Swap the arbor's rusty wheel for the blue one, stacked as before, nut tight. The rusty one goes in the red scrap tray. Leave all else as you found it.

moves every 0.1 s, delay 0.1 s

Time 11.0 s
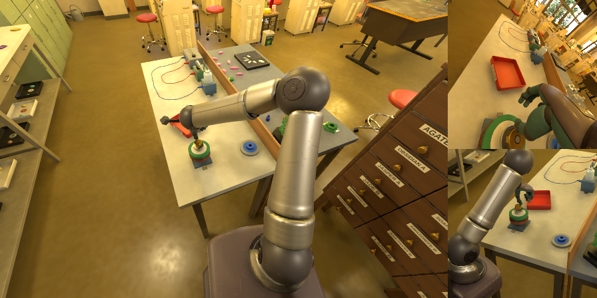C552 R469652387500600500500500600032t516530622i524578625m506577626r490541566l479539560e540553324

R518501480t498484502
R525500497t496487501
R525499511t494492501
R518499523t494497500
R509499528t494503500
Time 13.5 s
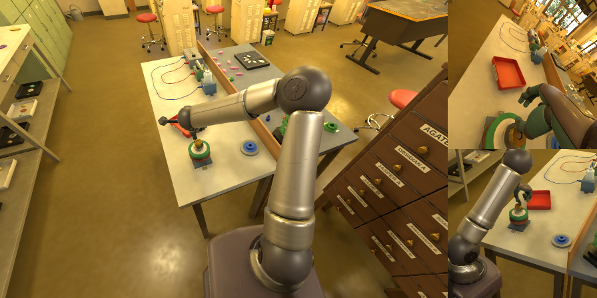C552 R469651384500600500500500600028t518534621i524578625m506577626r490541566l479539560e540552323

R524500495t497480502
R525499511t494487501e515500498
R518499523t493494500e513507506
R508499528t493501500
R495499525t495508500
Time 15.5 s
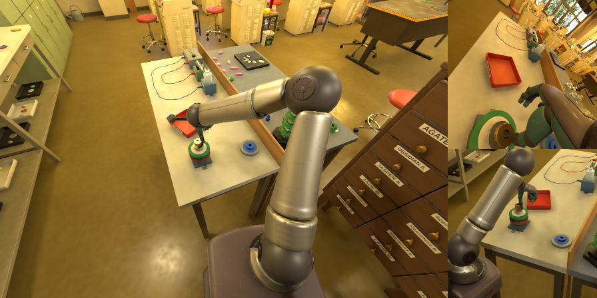C552 R475651389500600500500500600056t507507624i524578625m506577626r490541566l479539560e543553323

R479499474t511507501e489497498
R488499467t512498502e494492492
R503500466t509488503e501487486
R513501469t504480504e506487484
R516501480t497480502
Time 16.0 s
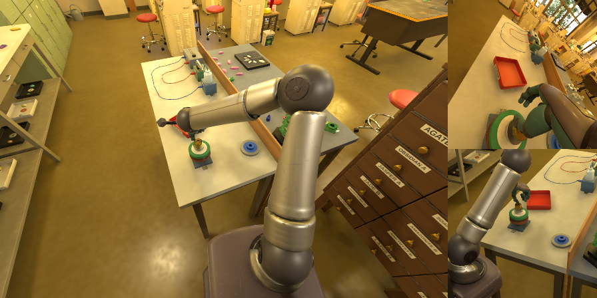C552 R469650381500600500500500600031t522531622i524578625m506577626r490541566l479539560e540551321

Rt495489500
Rt495498500
Rt496503500
hold
hold
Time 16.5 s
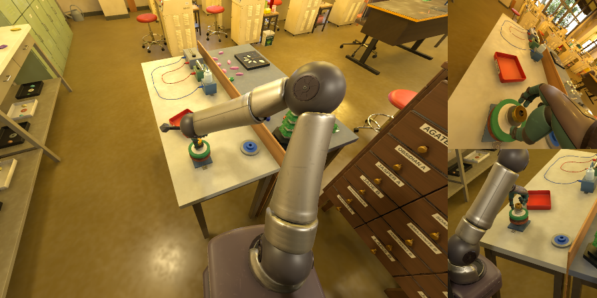C552 R473650377500600500500500600049t516514625i524578625m506577626r490541566l479539560e542548319

Rt499501500
R501499499t499505500i499495500m500495500
hold
Rt500505500i500495500m500494500
Rt500505500i500496500m500494500
Rt500504500i500496500m500494500
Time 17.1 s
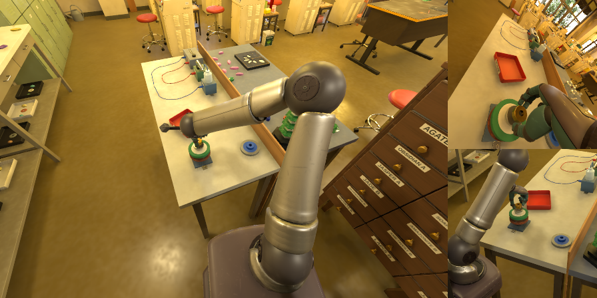C552 R473650377500600500500500600036t515521625i524572625m506571626r490541566l479539560e542548319

Rt500504500i500496500m500494500
Rt500505500i500496500m500499499
Rt500500499i500496500m500500499
Rt500505499i500499500m500496499
Rt501511498i499496499m500492498r500500498l500500498
Rt501514497i499495498m500491497r500500497l501500497
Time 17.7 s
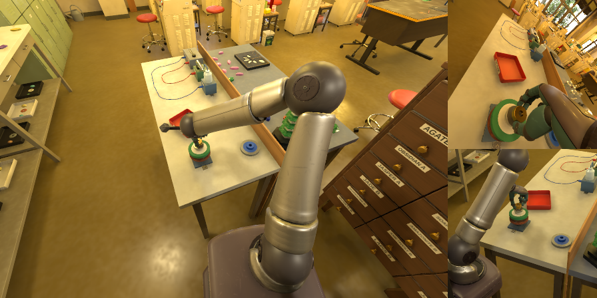C552 R473650377500600500500500600030t515524624i524568626m506568626r490541566l479539560e542548318

Rt501513497
Ri499494499r500500497l501501497
Rm499492498r500500497
Rl500500498
Rr500500497l500500498
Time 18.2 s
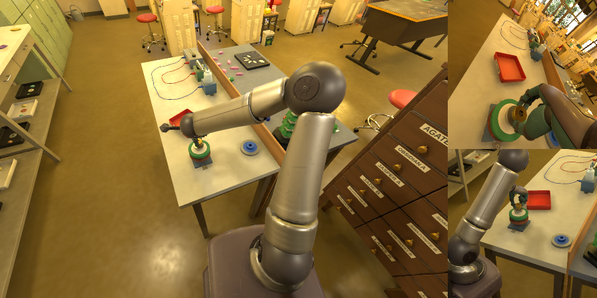C552 R473650377500600500500500600028t515525624i524568625m506567626r490541561l479540555e542548319

hold
Rr500501497l500501498
R501496499
R501491499
R503482499r499501498l500501498
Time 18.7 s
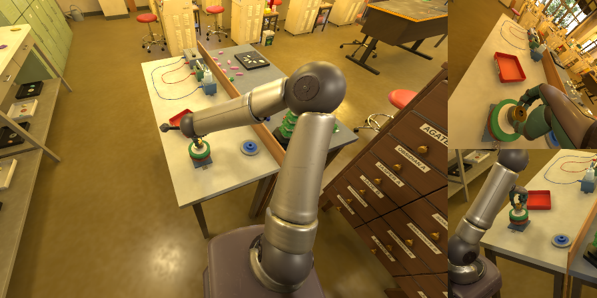C552 R473650377500600500500500600028t515525624i523568626m506567626r490541558l479540553e542548318

R506472498
R518471497500501500500
R536479494500502500500e520483470
R551494492500503500500t500513497r500501500e524484469
R558508491500503500500t500515497i499493498m500491497e522487472
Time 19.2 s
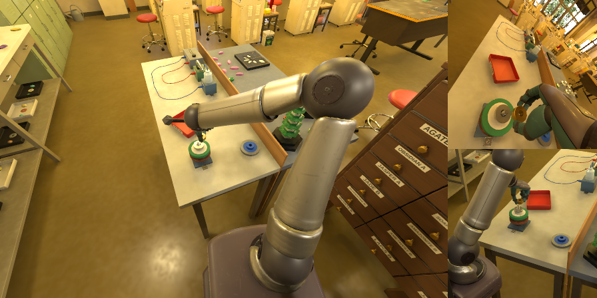C552 R480641376500600500501500600028t515525624i523568626m506567626r490542556l478541551e546543310

R555522491500503500500t500517496i499492498e517493482
R549534492500504500500t501518495m500490496e512500496
R540545494500504500500e509509512
R530553495500504500500e508518527
R520556496e507526538
